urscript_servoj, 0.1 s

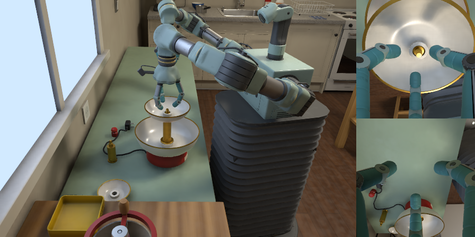R joints 121 57 -91 108 -117 138 47, 406 -305 264, 0 0 -100, -72 70 0, 59, tips 0 -38 146, 32 19 146, -33 19 146. L joints 120 23 -98 90 -101 114 -49, 490 88 247, 1 -1 -100, 23 -97 1, 46, tips 0 30 146, 28 -16 146, -26 -16 146. Torso joints 261. Base. Camera 680 1027 733, -21 -84 -50, -97 23 3
servoj([2.1200, 0.9865, -1.5828, 1.8924, -2.0492, 2.4163, 0.8237]) # right
rq_move(149) # right
set_thumb([0.000, -0.038, 0.146]) # right
set_index([0.032, 0.019, 0.146]) # right
set_middle([-0.033, 0.019, 0.146]) # right
servoj([2.0867, 0.4045, -1.7145, 1.5679, -1.7592, 1.9859, -0.8499]) # left
rq_move(173) # left
set_thumb([0.000, 0.030, 0.146]) # left
set_index([0.028, -0.016, 0.146]) # left
set_middle([-0.026, -0.016, 0.146]) # left
set_torso([0.261])
set_base([0.000, 0.000, 0.0000])

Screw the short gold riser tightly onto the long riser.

servoj([2.1193, 0.9850, -1.5830, 1.8909, -2.0494, 2.4157, 0.8239]) # right
set_thumb([0.000, -0.037, 0.146]) # right
servoj([2.1265, 0.4094, -1.7714, 1.3895, -1.7805, 2.0746, -0.6476]) # left
rq_move(172) # left
set_index([0.027, -0.016, 0.147]) # left
set_middle([-0.027, -0.016, 0.146]) # left
